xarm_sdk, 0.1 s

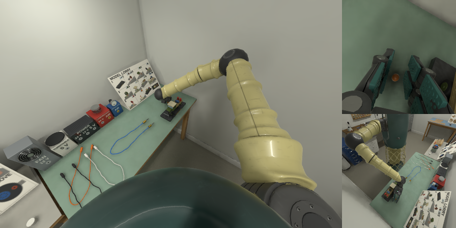R 904 -175 790, 55 -36 -75, -54 -84 1, 28. Base. Camera 127 -19 1488, 64 -15 -75, -23 -97 0
arm.set_servo_cartesian([903.7, -175.1, 790.4, 179.5, -41.2, -32.5])
arm.set_gripper_position(211)
base.move(0.0, 0.0, 0.0)

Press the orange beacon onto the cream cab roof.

arm.set_servo_cartesian([903.8, -175.0, 790.6, 179.5, -41.2, -32.3])
